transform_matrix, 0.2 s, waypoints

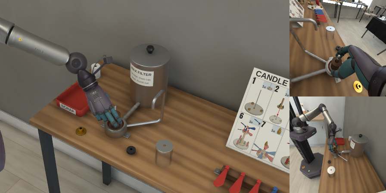R 549 -6 73, 42 -4 -91, -11 -99 0, 54, tips 15 13 124, 24 81 126, 6 82 126, -10 40 66, -21 39 60. Base. Camera 97 -1059 1133, 37 67 -64, 89 -45 3
matrix: 0.902 -0.108 0.418 0.549 -0.100 -0.994 -0.043 -0.006 0.420 -0.003 -0.907 0.073; gripper: 0.054; thumb: 0.015 0.013 0.124; index: 0.024 0.081 0.126; middle: 0.006 0.082 0.126; ring: -0.010 0.040 0.066; little: -0.021 0.039 0.060
base: 0.000 0.000 0.000

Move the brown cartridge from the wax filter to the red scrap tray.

gripper: 0.045; thumb: 0.015 0.018 0.124; index: 0.024 0.076 0.126; middle: 0.006 0.077 0.126
